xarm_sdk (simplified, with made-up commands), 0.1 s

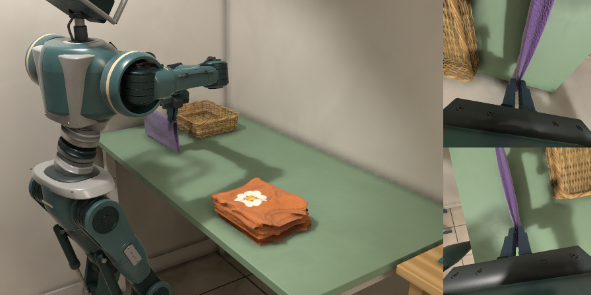R 472 137 944, 13 31 -94, 98 -21 6, 7. L 521 358 943, 13 31 -94, -97 22 -6, 8. Base. Camera -793 -1355 1579, 67 65 -36, 69 -72 -1
right.set_servo_cartesian([471.8, 136.9, 944.0, 176.2, -19.1, 79.1])
right.set_gripper_position(53)
left.set_servo_cartesian([521.0, 358.3, 942.6, -176.5, 19.3, -101.7])
left.set_gripper_position(63)
base.move(0.0, 0.0, 0.0)

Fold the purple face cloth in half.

right.set_servo_cartesian([477.5, 111.0, 953.1, 175.0, -17.7, 78.9])
left.set_servo_cartesian([528.1, 332.7, 951.6, -175.3, 17.8, -101.3])
left.set_gripper_position(69)
